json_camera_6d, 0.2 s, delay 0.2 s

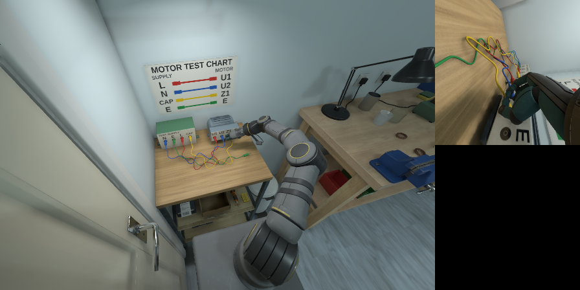R 67 -34 893, -30 21 93, -94 10 -33, 0, tips 15 32 89, 17 43 90, 6 36 60. Base. Head -14 48. Camera 694, 0 -67 -74
{"arm": {"position": [0.067, -0.034, 0.893], "rotation": [0.159, 0.972, -0.170, -0.941, 0.097, -0.325], "gripper": 0.000, "thumb": [0.015, 0.032, 0.089], "index": [0.017, 0.043, 0.090], "middle": [0.006, 0.036, 0.060]}, "base": [0.000, 0.000, 0.000], "head": [-0.252, 0.831]}

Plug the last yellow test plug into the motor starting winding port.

{"arm": {"position": [0.067, -0.033, 0.893], "rotation": [0.161, 0.972, -0.171, -0.940, 0.098, -0.326], "gripper": 0.014, "thumb": [0.014, 0.021, 0.090], "index": [0.014, 0.058, 0.091], "middle": [0.006, 0.036, 0.062]}, "base": [0.000, 0.000, 0.000], "head": [-0.252, 0.831]}
